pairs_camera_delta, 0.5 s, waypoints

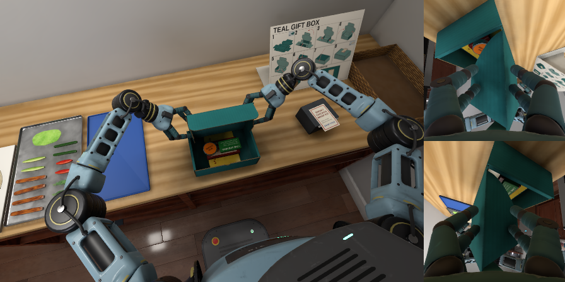R 145 -98 747, -63 55 54, 56 81 -17, 49, tips 19 -33 132, 19 33 131, -19 33 131, -19 -34 131. L -89 -50 731, 72 27 64, 16 -96 22, 49, tips 19 33 131, 19 -33 131, -19 -32 131, -19 34 131. Base. Camera 1681, -2 -42 -91

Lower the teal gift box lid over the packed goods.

R: position x=+10 y=+40 z=+5 rotation rx=+21.9 ry=-4.4 rz=+1.8 grip=+1 thumb thumb_x=+0 thumb_y=+0 thumb_z=+0 index index_x=+0 index_y=+0 index_z=+0 middle middle_x=+0 middle_y=+0 middle_z=+0 ring ring_x=+0 ring_y=+1 ring_z=+0 | L: position x=+6 y=+40 z=+5 rotation rx=+22.0 ry=-4.4 rz=+1.7 grip=+1 thumb thumb_x=-1 thumb_y=+0 thumb_z=+0 index index_x=+0 index_y=+0 index_z=+0 middle middle_x=+0 middle_y=+1 middle_z=+0 ring ring_x=+0 ring_y=-2 ring_z=+1 | base forward=+0 left=+0 turn_left=+0.0
